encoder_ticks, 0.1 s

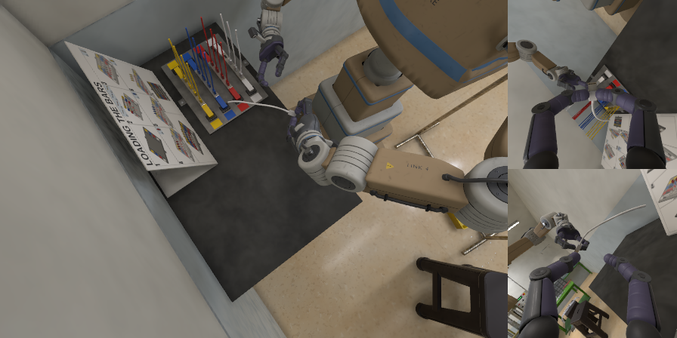R joints 4 17 -13 87 -49 27 149, 393 -63 168, 43 88 19, 63 -14 -77, 36, tips 0 -27 146, 0 26 146. L joints 94 32 -110 86 -36 41 29, 396 79 202, -24 -72 -65, 55 45 -70, 7, tips 0 12 130, 0 -12 130. Torso joints 532. Base. Camera 629 321 860, -11 -22 -97, -91 42 0
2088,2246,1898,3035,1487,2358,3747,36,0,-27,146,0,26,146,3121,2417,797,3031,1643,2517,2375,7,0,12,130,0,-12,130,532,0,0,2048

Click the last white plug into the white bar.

2184,2198,1825,2879,1438,2493,3730,36,0,-27,147,0,26,146,3110,2354,778,2903,1664,2673,2289,0,0,2,123,0,4,119,532,0,0,2048
